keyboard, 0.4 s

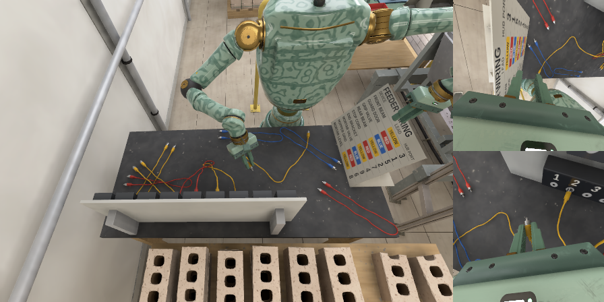R 36 807 408, 26 87 -41, -85 0 -53, 13. L 573 657 497, -34 94 1, -94 -34 5, 26. Base. Camera 969, -6 86 51, 100 7 0

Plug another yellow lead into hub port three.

R> a75 f1 s39 k3 e22 l1 x12
